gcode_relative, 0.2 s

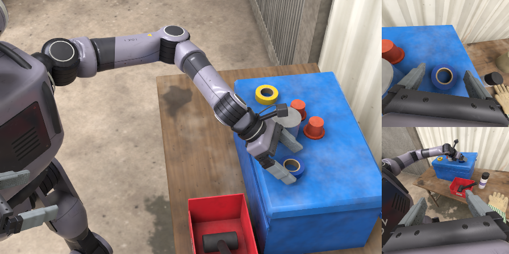R 315 -43 1178, 17 87 -46, 98 -20 -1, 94. L 596 458 995, 72 27 -64, 36 -93 1, 94. Camera 887 -297 1960, -42 53 -73, 79 62 -1

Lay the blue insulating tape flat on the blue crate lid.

T2 G91 G1 X-8.1 Y-2.9 Z23.8
